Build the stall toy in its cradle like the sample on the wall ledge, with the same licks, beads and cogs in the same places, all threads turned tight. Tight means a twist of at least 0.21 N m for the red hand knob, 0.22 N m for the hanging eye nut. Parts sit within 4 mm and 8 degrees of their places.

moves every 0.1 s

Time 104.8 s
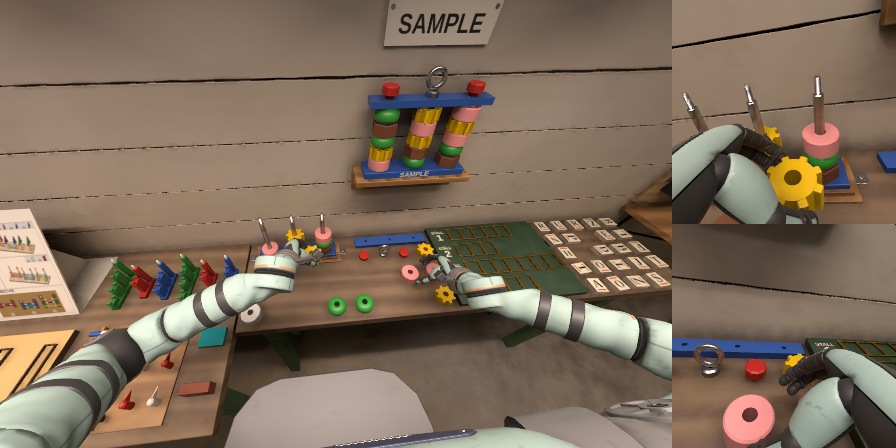C548 R561648335448582524542500591062t513502605i518577606m504576606e624583257 L479628337549582530552500415045t513490604i518429605m503436605e405608270 E494546

L467458512500488500500e495493505
L466459513500487500500e497492507
L464462516500487500500e497491508
L462467518500486500500e496491508
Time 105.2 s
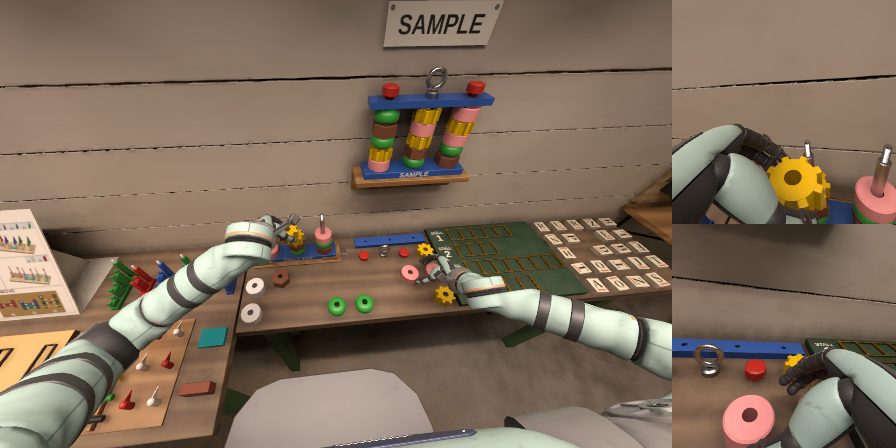C548 R561648335448582524542500591062t513502605i518577606m504576606e624583257 L464612344543582538567499426045t513490604i518429605m503436605e403605272 E494546

L459478520501486500500e494491506
L459488522501486501500e493491504
L467495518500489501500e494493503
L477499512500492500500
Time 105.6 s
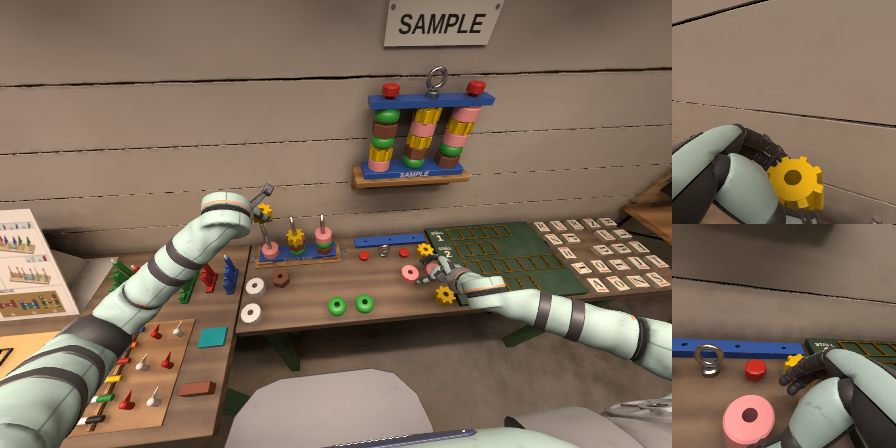C548 R561648335448582524542500591062t513502605i518577606m504576606e624583257 L447606353534582545580500440045t513490604i518429605m503436605e400601274 E494546

L487500506
hold
hold
hold
hold
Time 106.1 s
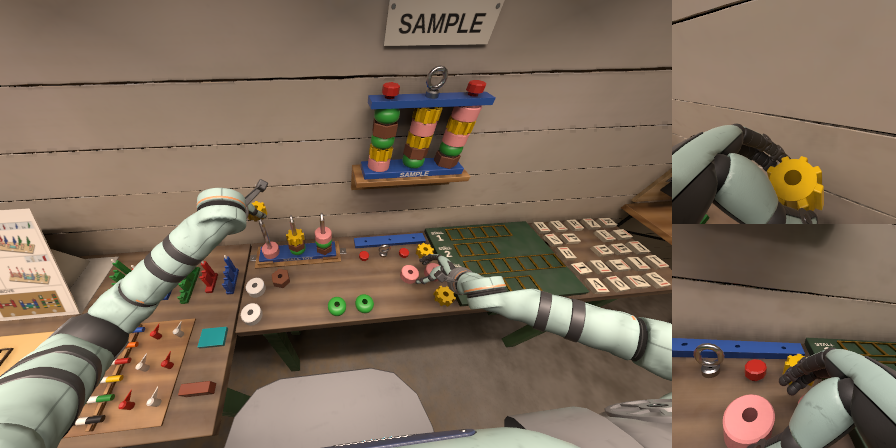C548 R561648334448582524542500591062t513502605i518577606m504576606e624582257 L444606355533582547582500443045t513490604i518429605m503436605e399601274 E494546

R493507501 L500506499
R487516504 L501513500
R486518505 L501518499
R488515504 L500521499
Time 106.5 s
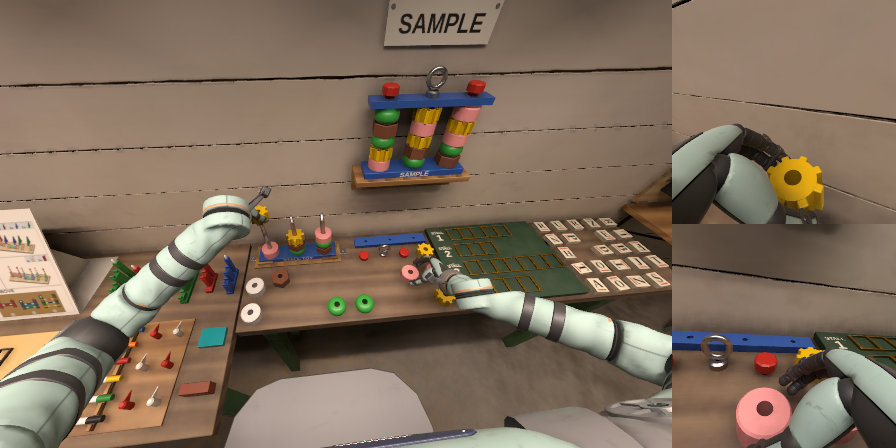C548 R557654336448582524542500591062t513502605i518577606m504576606e621589258 L445611355533582547582500443045t513490604i518429605m503436605e399602272 E494546

R493508501 L499524499e497504493
R498502499501500500500 L499527498e497504493
R500499499 L499534498e499506491
L500540499e500507491
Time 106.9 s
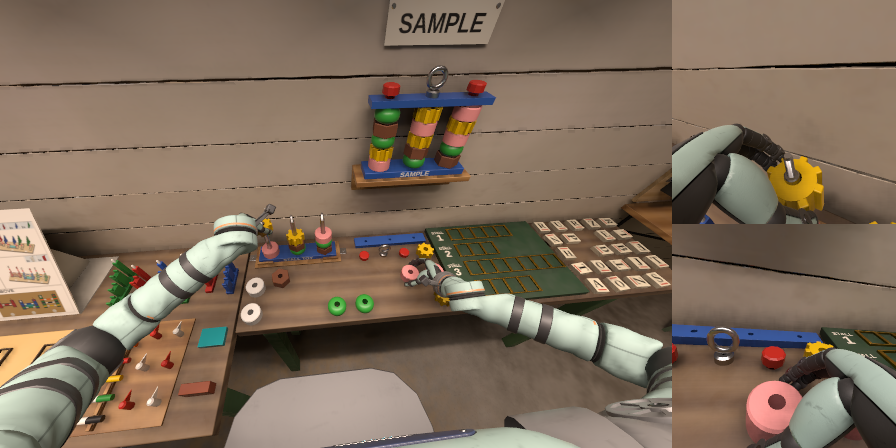C548 R556656337448582524542500591062t513502605i518577606m504576606e619592259 L445624355533582547582500443045t513490604i518430605m503436605e398605269 E494546

L500540499e501507492
L499536499e502506494
R499498499 L499527499e503505496
L500518498e503503497
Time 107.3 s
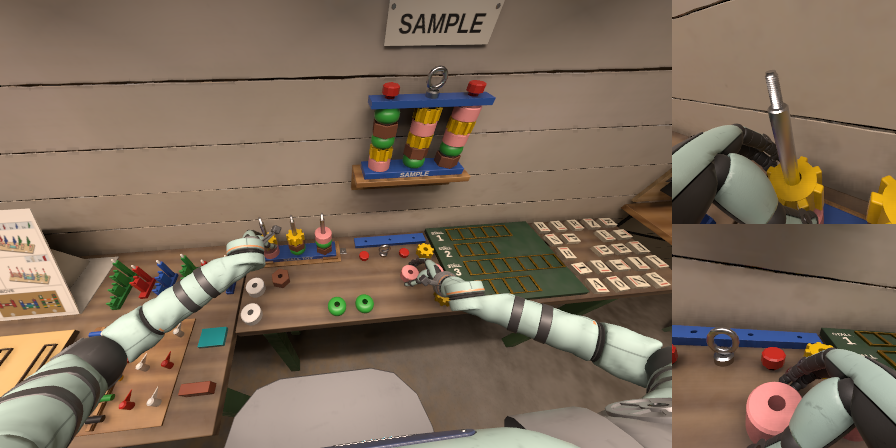C548 R556656337448582524542500591062t513502605i518577606m504576606e619592259 L445641355533582547582500443045t513490604i518430605m503436605e399607266 E494546

L500509498e502502499
hold
L499499499500499500500
hold
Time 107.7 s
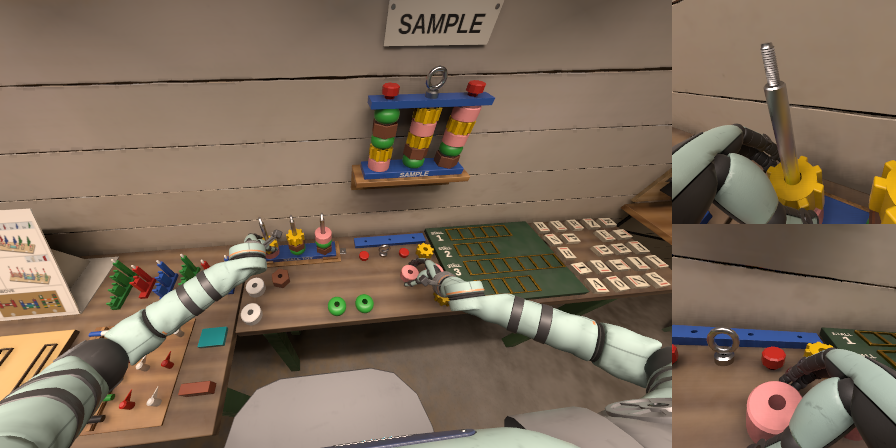C548 R556656337448582524542500591062t513502605i518577606m504576606e619592259 L444643355533582547582500443045t513490604i518430605m503436605e399608266 E494546

hold
Lt501477496m501506499
hold
R499498499 L500499499
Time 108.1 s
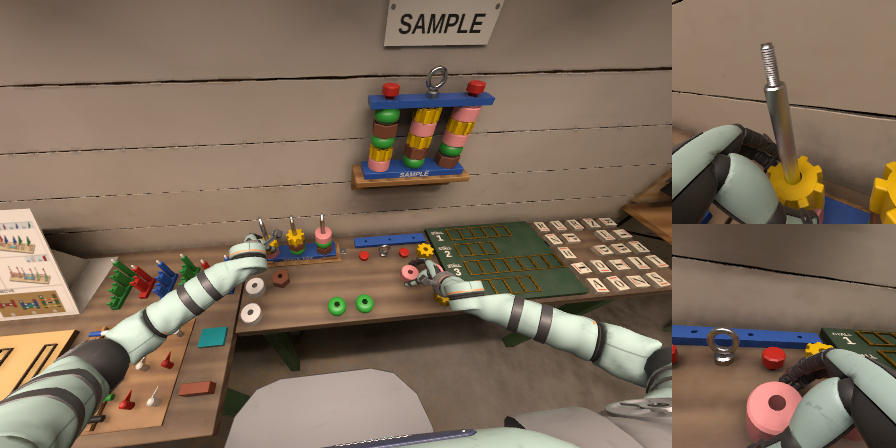C548 R556656337448582524542500591062t513502605i518577606m504576606e619592259 L444643355532582547582500443045t513490604i518430605m504436605e400608266 E494546

hold
R499498499
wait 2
Rt500504500i500497500m500495500 Lt500488499i499508500m500503500
Lt500499500i500501500m500501500
Rt500504500i500496500m500495500 Lt500501500i500499500m500499500
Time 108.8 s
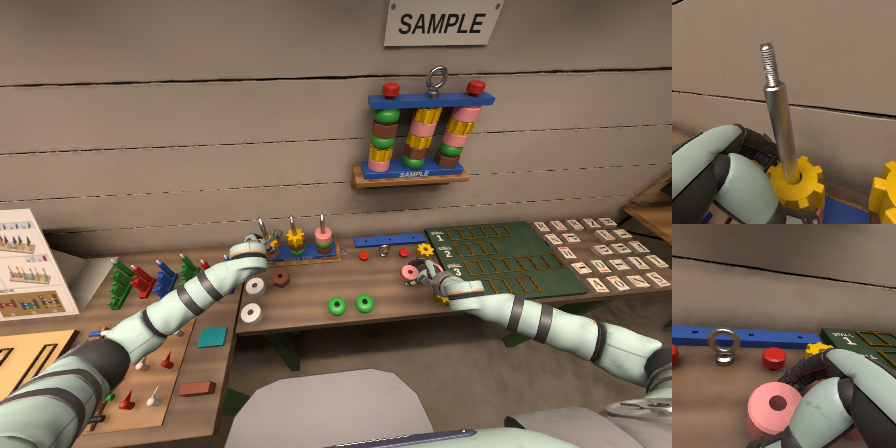C548 R555656337448582524542500591055t513505605i518574606m504572606e619592259 L445643355532582547582500443047t513492605i518429606m504436605e400608266 E494546

Rt500504500i500497500m500495500 Lt500501500i500499500m500498500
Rt499504500i500496500m500495500 Lt500501500i500498500m500497500
Rt499504500i500496500m500498500 Lt500502500i500497500m500497500
Rt499500500i500496500m500500499 Lt500507500i500493500m500489500
Rt500499500i500496500 Lt500505500i500495500
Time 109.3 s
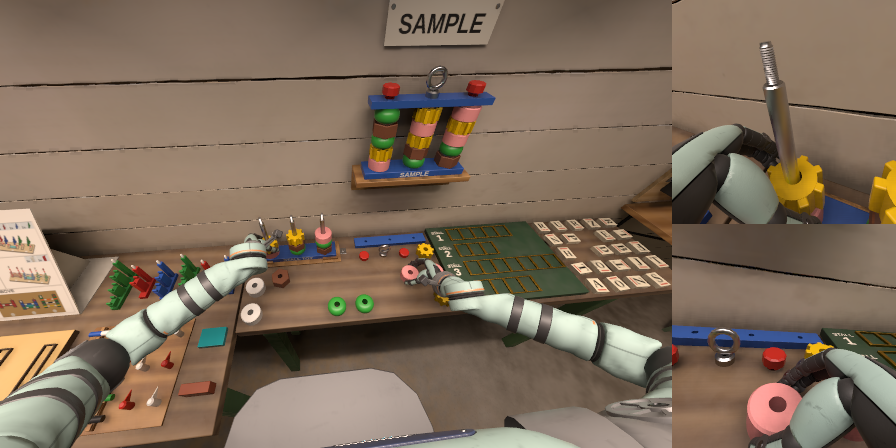C548 R555656337448582524542500591049t512508605i518569606m504569605e619592259 L445643355532582547582500443059t513497605i518423606m504428605e400608265 E494546

Ri500495500 Li500499500m500493500
Rt500504500i500498500m500498500 Li499502500m500498500
Rt501514499i500493499m500495500
Rt501522497i499488498m500493499
R498492500t501522496i499487497m500493498 Lt500499500
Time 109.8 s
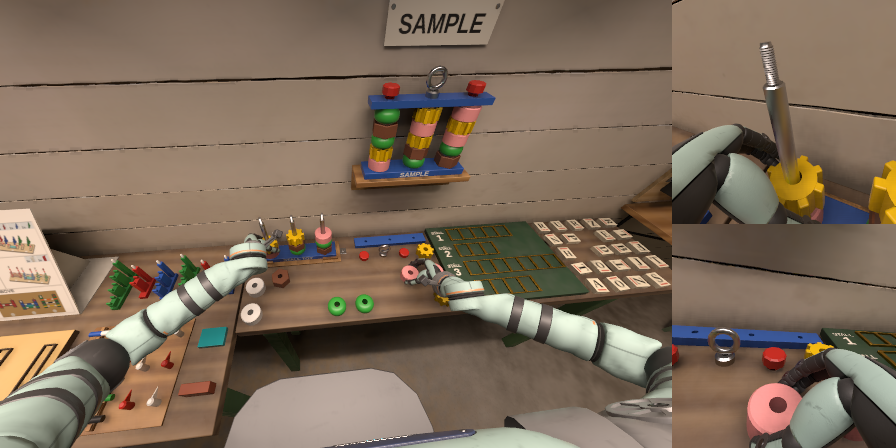C548 R555656337448582524542500591045t512510605i518566605m504568605e619592259 L445643355532582547582500443062t513498605i517424606m504424605e400608265 E494546

R495482500t502523496i499485497m500491498 L499498499
R487473500m500490498 L499497499
R475469502t502523496e496497515
R465468503500501500500e490504521 L499491497
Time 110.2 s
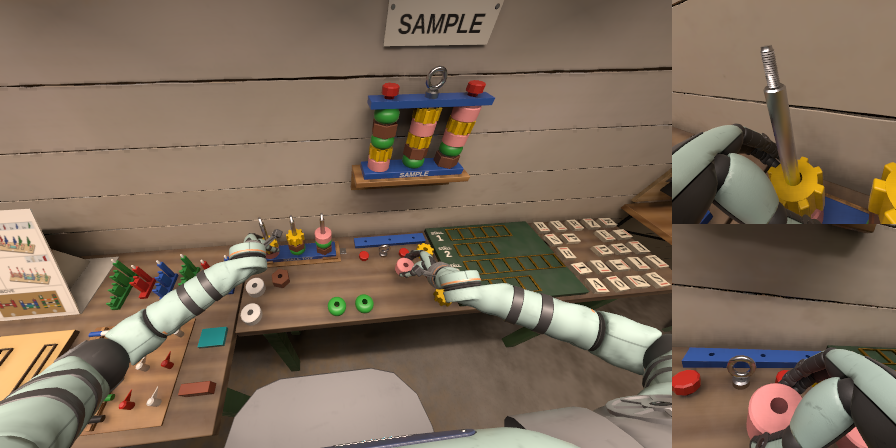C548 R547645338448582524542500591044t513510605i518566605m503567605e619590262 L444642355532582547582500443061t513497604i517424606m504424605e399608265 E494546

R461468504e484510523 L499480493
R459467504500501500500e480513525 L498477486500502500500
R458467504e475514527 L498483477500504500500
R458468504500501500500e471514528 L503492467500507500500
